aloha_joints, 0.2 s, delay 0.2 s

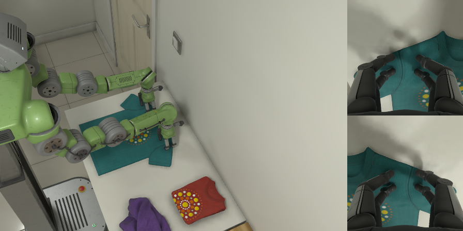R joints -13 29 34 17 150 97 -107, 612 -74 16, 0 0 -100, 2 -100 0, 43, tips 18 -30 147, 18 30 146, -18 30 146, -18 -30 146. L joints -2 22 34 30 147 105 -120, 607 176 16, 0 0 -100, 2 -100 0, 43, tips 18 30 146, 18 -29 146, -18 -30 146, -18 29 146. Torso joints 735. Base. Camera 134 -1045 1658, 28 54 -79, 91 -41 5
[-0.041, 0.384, 0.600, 0.528, 2.566, 1.829, -2.089, 0.34, 0.018, 0.030, 0.146, 0.018, -0.029, 0.146, -0.018, -0.030, 0.146, -0.018, 0.029, 0.146, -0.230, 0.512, 0.600, 0.300, 2.625, 1.693, -1.872, 0.34, 0.018, -0.030, 0.147, 0.018, 0.030, 0.146, -0.018, 0.030, 0.146, -0.018, -0.030, 0.146, 0.735, 0.000, 0.000, 0.000]

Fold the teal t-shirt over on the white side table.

[-0.045, 0.386, 0.594, 0.526, 2.568, 1.823, -2.083, 0.26, 0.018, 0.023, 0.146, 0.018, -0.024, 0.146, -0.018, -0.025, 0.146, -0.018, 0.024, 0.146, -0.234, 0.521, 0.586, 0.298, 2.628, 1.685, -1.865, 0.25, 0.018, -0.023, 0.147, 0.018, 0.023, 0.147, -0.018, 0.024, 0.147, -0.018, -0.023, 0.147, 0.734, 0.000, 0.000, 0.000]
